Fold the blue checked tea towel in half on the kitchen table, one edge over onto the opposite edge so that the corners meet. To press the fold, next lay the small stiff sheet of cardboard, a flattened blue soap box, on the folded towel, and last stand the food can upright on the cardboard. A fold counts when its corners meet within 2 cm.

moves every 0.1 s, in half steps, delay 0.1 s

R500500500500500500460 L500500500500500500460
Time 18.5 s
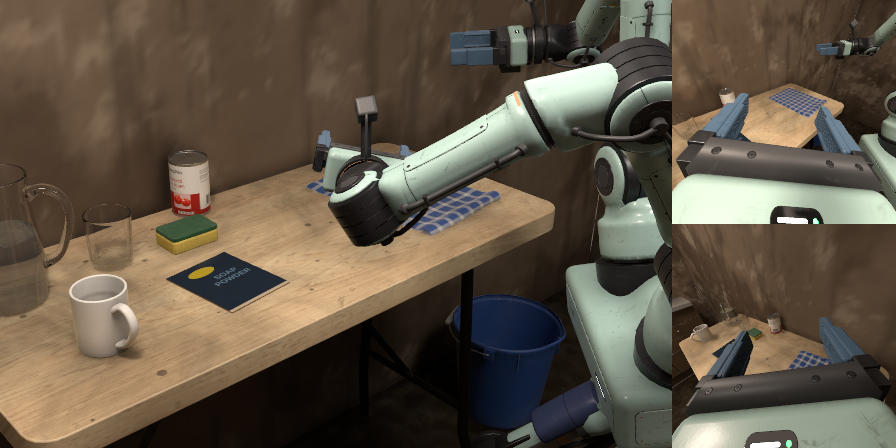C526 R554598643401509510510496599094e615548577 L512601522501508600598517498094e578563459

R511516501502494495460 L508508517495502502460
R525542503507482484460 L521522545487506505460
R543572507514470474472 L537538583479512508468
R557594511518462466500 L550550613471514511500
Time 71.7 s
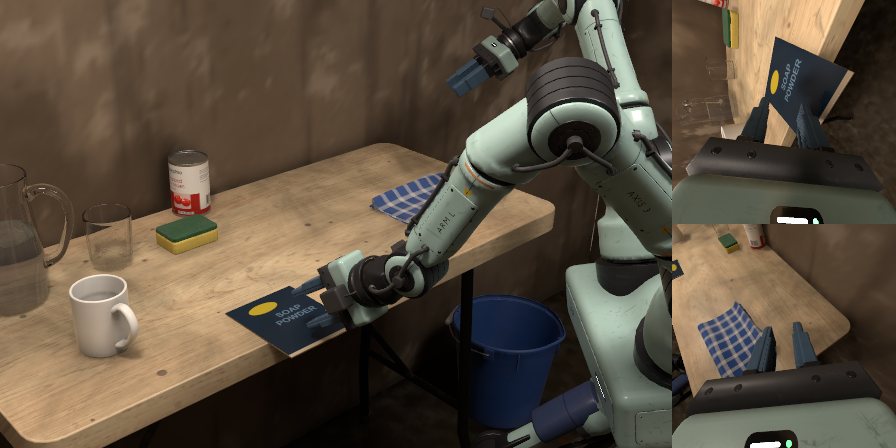C526 R563630687421559484475493597027e609570626 L494665524439558554543582462041e564571468

L531554477505518504500
L503562503504512502500
L482552520
L473538530
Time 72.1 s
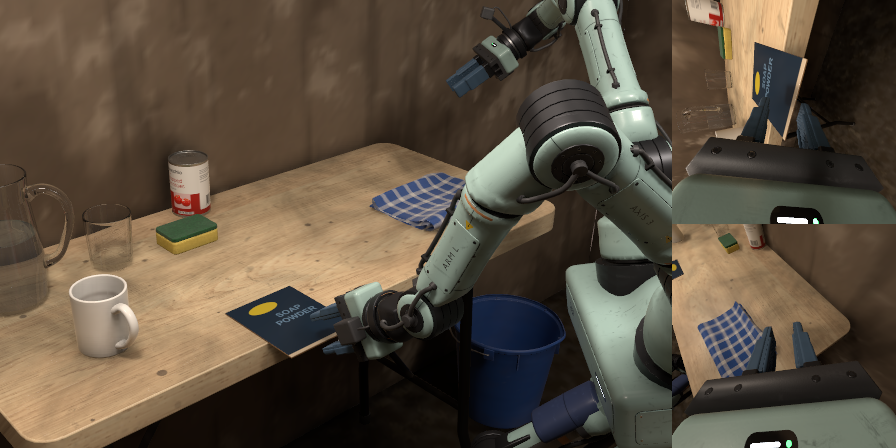C526 R563630687421559484475493597027e609570626 L499673520443554561537584460041e562575462

L472526531
L480502524
L487476514
L492452507
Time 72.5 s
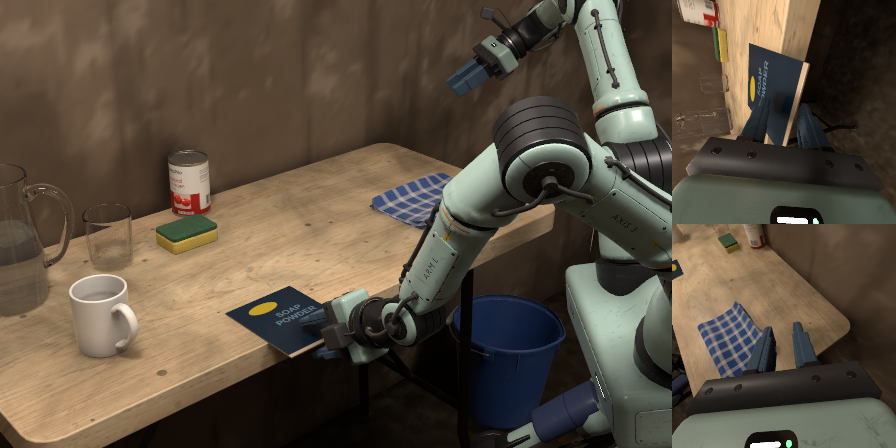C526 R562630687421559484475493597027e609570626 L495677525443554562537584460041e557580465

L492438507
L491434509
L488432512
L487436514
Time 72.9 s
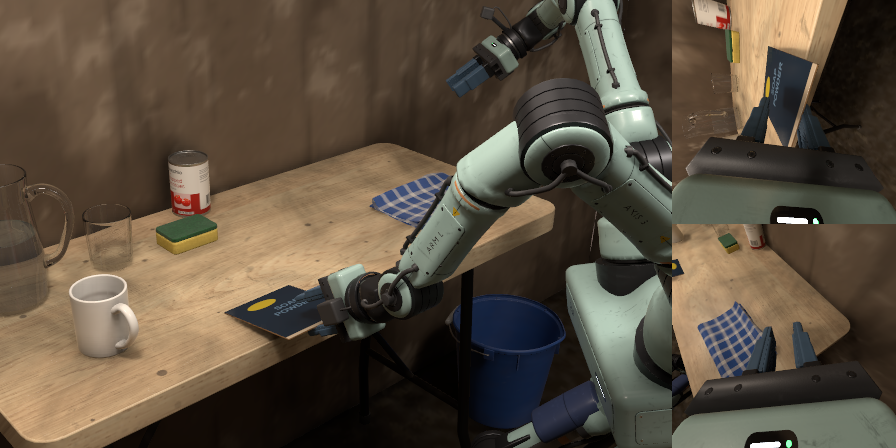C526 R563630687421559484475493597027e609570626 L493665527443554562537584460041e563574464

L486442516
L489462510
hold
hold
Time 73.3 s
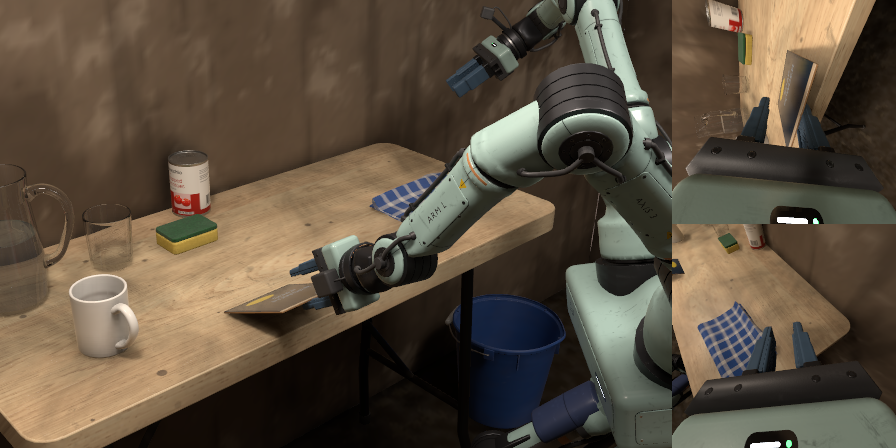C526 R563630687421559484475493597027e609570626 L491658529443554562537584460041e566571463

hold
hold
L502500501500500500460
hold
hold
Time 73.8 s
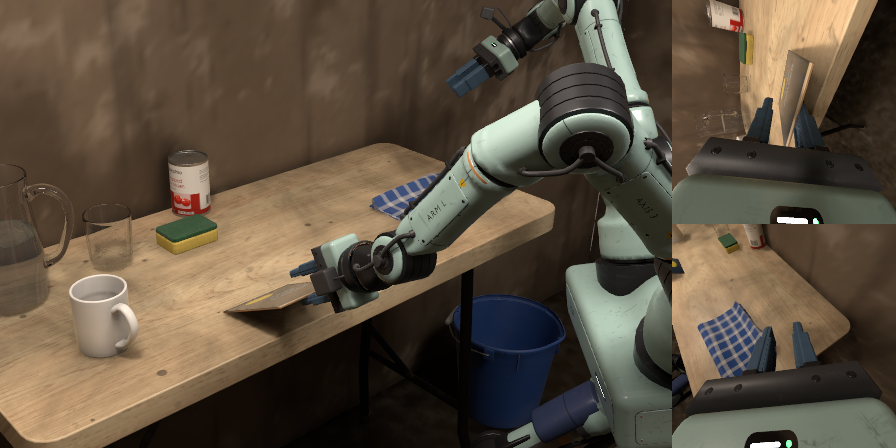C526 R563630687421559484475493597027e609570626 L491658529443554562537584460017e566571463

L500500500
hold
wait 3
Le500504491
L502500501
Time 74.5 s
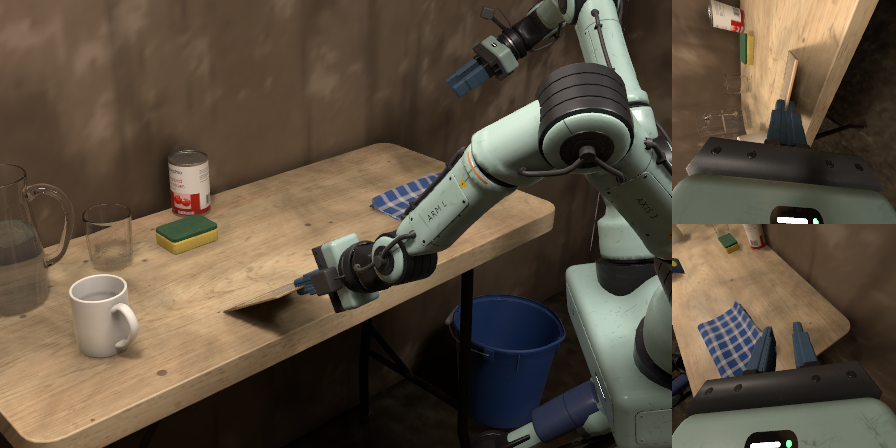C526 R563630687421559484475493597027e609570626 L491658529443554562537584461002e566571463

L509484515
L520464533
L537446563
L552442588
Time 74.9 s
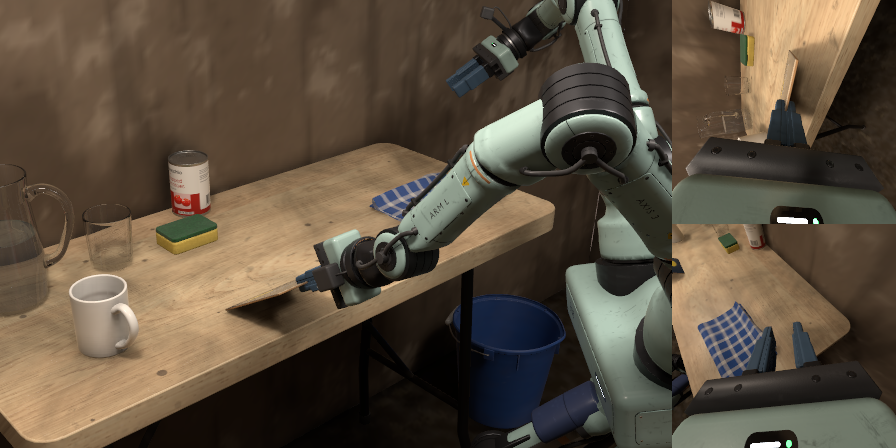C526 R563630687421559484475493597027e609570626 L492656530443554562537584460002e567570463

L563452603500498500500
L567462612
L570472616
L571474618
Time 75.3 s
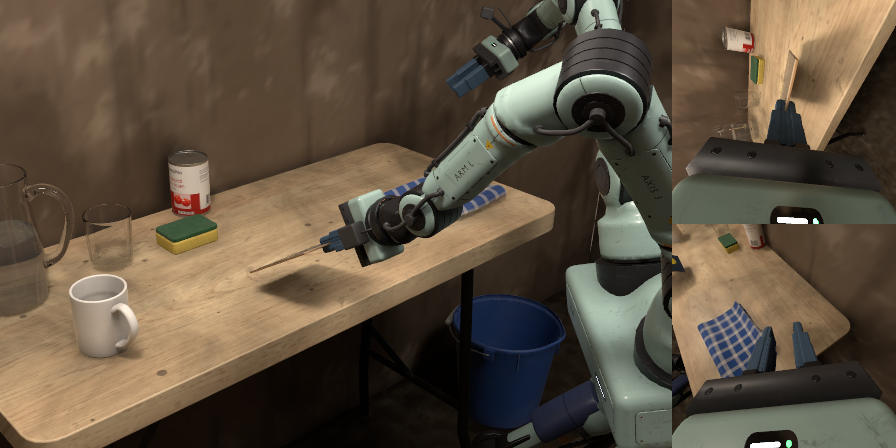C526 R563630687421559484475493597027e609570626 L502647546443554561537584460002e573563472

L571478618500498500500
L571480618
L571482618
L571482618500498500500
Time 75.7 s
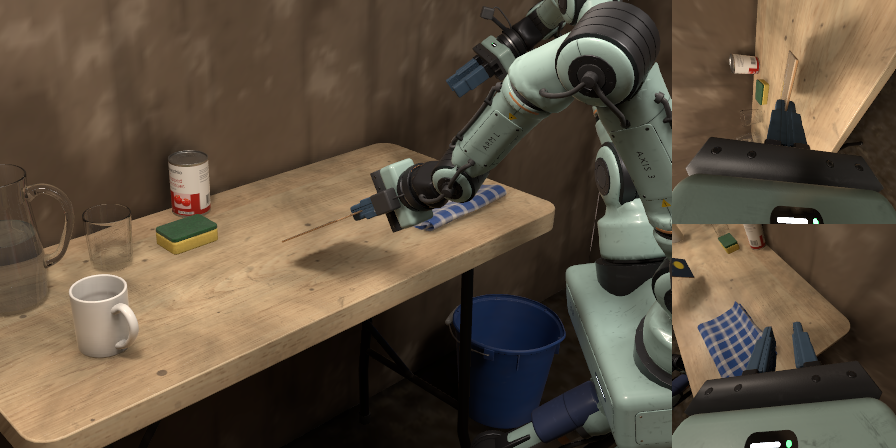C526 R563630687421559484475493597027e609570626 L515643568442554561538584461002e578558489

L573486619
L573488619
L573492619
L571492618502498501500
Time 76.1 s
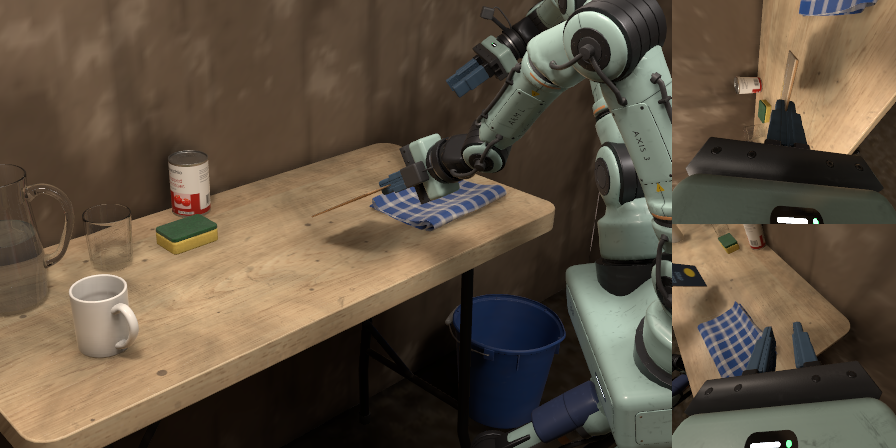C526 R563630687421559484475493597027e609570626 L527641588442555560538584461002e585557505

L573496619
L573496619e574518602
L572498621500498500500e580524600
L572498621e568530593
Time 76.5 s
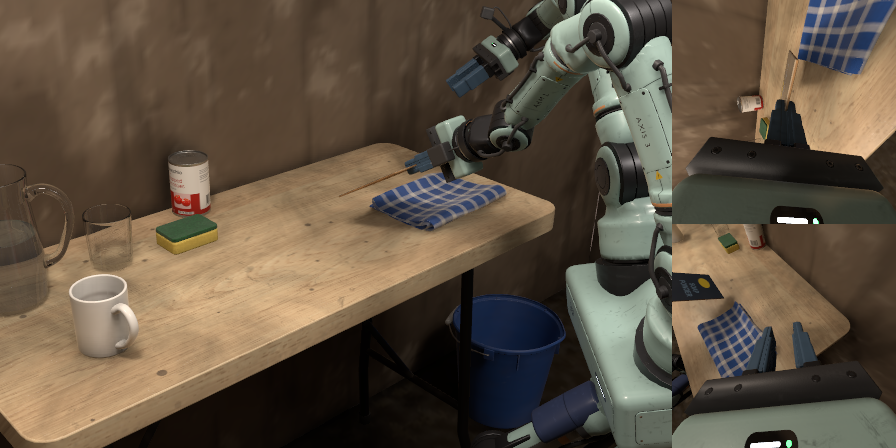C526 R563630687421559484475493597027e609570626 L539640608441554560538584461002e596560522

L571502618e537538578
L567510614e512544569
L553530597e501552566
L535548578
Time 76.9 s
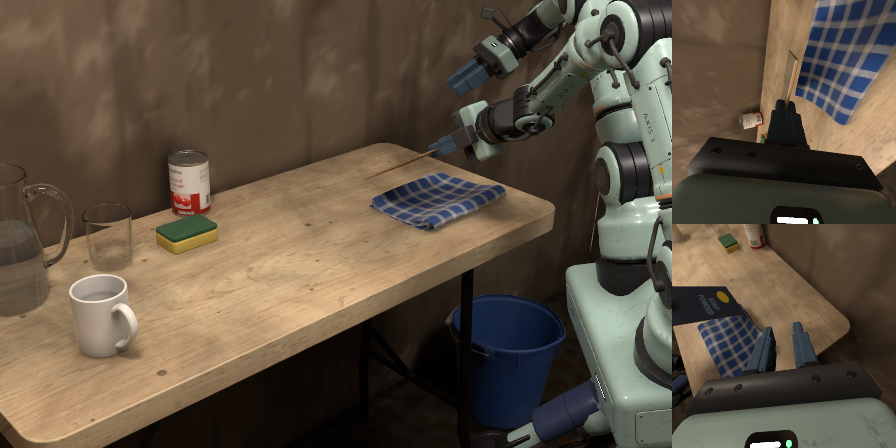C526 R563630687421559484475493597027e609570626 L549640625441554559538584461002e601565532

L515562553
L502562534
L497546516
L497526507
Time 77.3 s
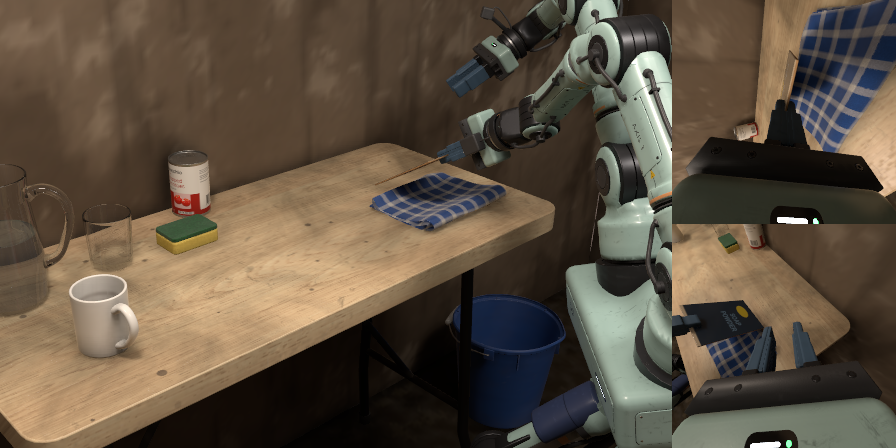C526 R563630687421559484475493597027e609570626 L553649636441554559538584461002e601574542

L499508502
hold
hold
hold
Le486500498
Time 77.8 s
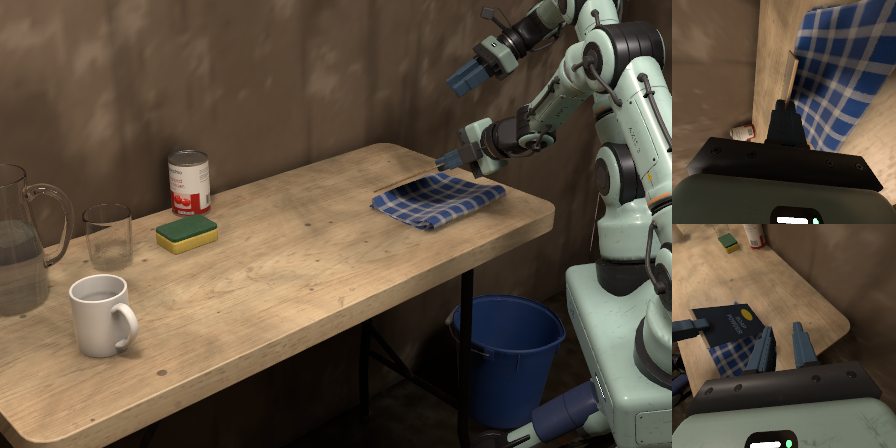C526 R563630687421559484475493597027e609570626 L553653637441554560538584462002e600575544

Le474502495
R500500500500500500540 L498502499500498500538e466504493
R500500500500500500540 L497514501e473512501
R500500500500500500540 L498530504
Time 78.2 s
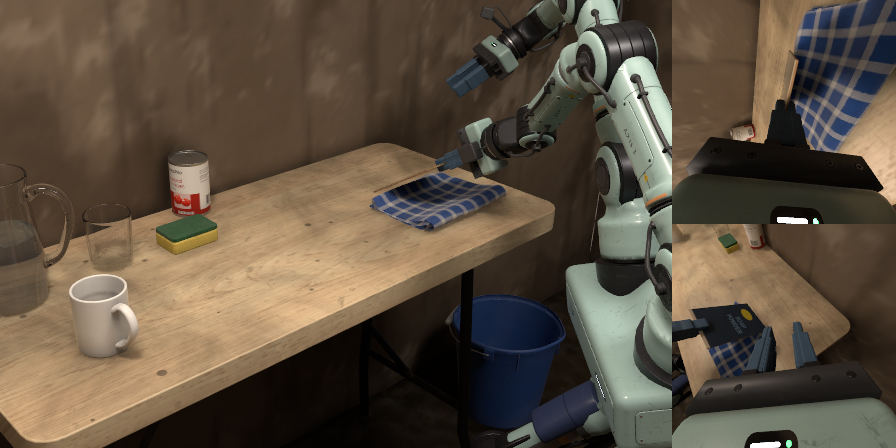C526 R563630687421559484475493597035e609570626 L553653637441554559539584462014e597576543

R500500500500500500529 L498544504
L502548501
L509540491
L518528480
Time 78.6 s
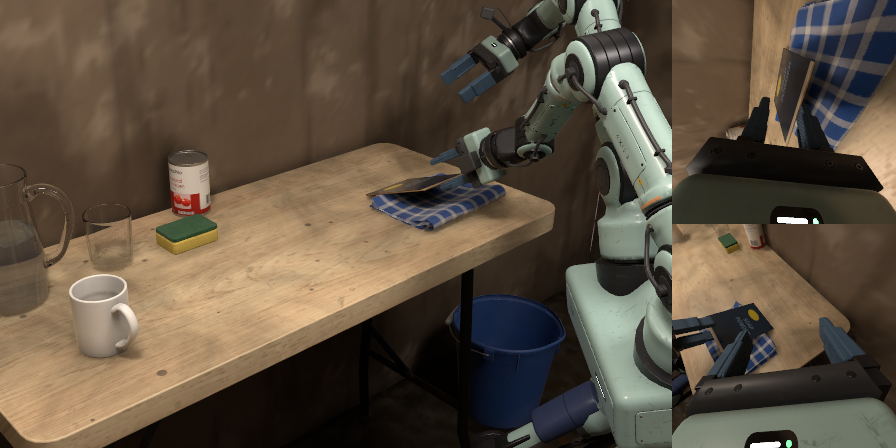C526 R563630687421559484475493597094e609570626 L553658638440554559539584462040e595579545

L529514471
L533504467
L536500466
L532496464
